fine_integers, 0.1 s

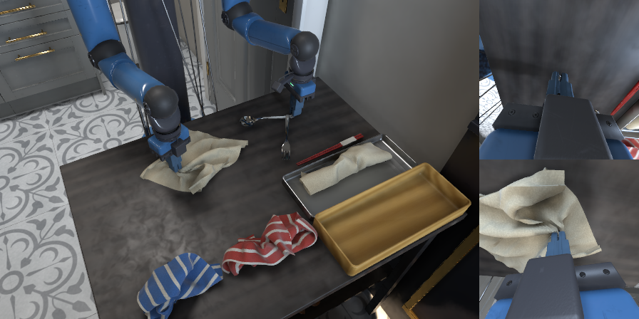R 452 -150 22, 0 0 -100, 34 -94 0, 2. L 418 259 26, 0 0 -100, 100 -1 0, 5. Base. Camera 1104 -284 790, -58 30 -76, 46 89 -1
45195,-14967,2249,-30952,-5350,-62,200,41775,25924,2571,22317,22085,10,457,0,0,0

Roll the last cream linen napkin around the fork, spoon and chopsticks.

46208,-15164,2221,-30879,-5754,-59,394,42091,24826,3742,22794,21594,8,956,-8,-3,-1
